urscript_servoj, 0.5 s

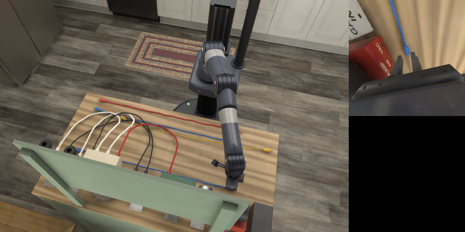R joints -17 73 22 5 82 -74, 707 225 64, 2 10 -99, -100 -1 -2, 24. Torso joints 578. Base. Camera 1177 99 1288, -52 -15 -84, -26 97 -1
servoj([-0.3053, 1.2796, 0.3769, 0.0890, 1.4349, -1.2902])
rq_move(200)
set_torso([0.578])
set_base([0.000, 0.000, 0.0000])

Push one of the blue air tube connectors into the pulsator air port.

servoj([-0.3140, 1.3326, 0.3793, 0.0883, 1.3907, -1.2762])
rq_move(207)
set_base([0.000, 0.000, -0.0001])
